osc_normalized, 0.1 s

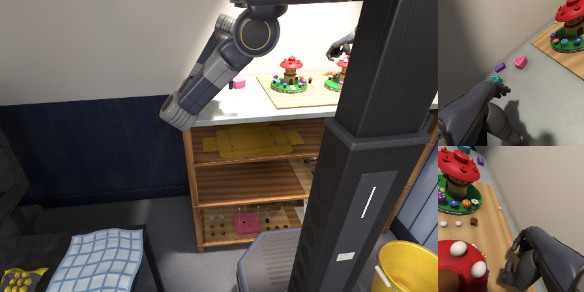R 638 -336 949, 0 0 -100, 75 66 0, 11, tips 17 27 106, 18 64 107, 6 43 74, -10 40 66, -21 40 59. L 407 233 975, 0 0 -100, -100 0 0, 96, tips 15 12 123, 21 -106 124, 4 -106 125, -13 -107 122, -28 -104 102. Base. Camera -532 367 1303, 83 -8 -55, -11 -99 -3

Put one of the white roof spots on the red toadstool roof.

[-0.038, -0.116, -0.034, -0.003, -0.009, -0.012, 0.76, -0.001, -0.007, 0.008, -0.004, 0.011, 0.007, 0.000, 0.000, 0.009, 0.000, 0.000, 0.010, 0.000, 0.000, 0.000, 0.000, 0.000, 0.000, 0.000, 0.000, 0.000, -1.00, 0.000, 0.000, 0.000, 0.000, 0.000, 0.000, 0.000, 0.000, 0.000, 0.000, 0.000, 0.000, 0.000, 0.000, 0.000, 0.000, 0.000, 0.000]
